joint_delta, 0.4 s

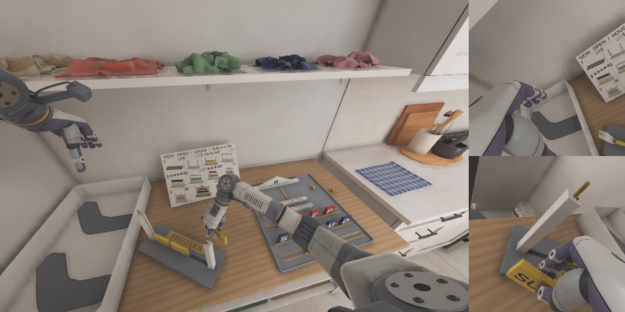R joints 38 23 -42 82 78 -94 -81, 484 -93 112, 0 0 -100, -49 87 0, 7, tips 15 35 124, 24 57 126, 6 57 125, -10 43 56, -22 41 51. L joints 94 43 -62 99 67 -98 49, 592 200 510, 0 0 -100, -100 0 0, 96, tips 15 12 123, 21 -106 124, 4 -106 125, -13 -107 122, -28 -104 102. Torso joints 866. Base. Head -22 35. Camera 132 -33 744, 76 -30 -57, -37 -93 0

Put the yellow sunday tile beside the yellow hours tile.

R541385389417482496415493t502512496i499494498m500493497r500499500l501499501 L500499500501500499502500 B500500500
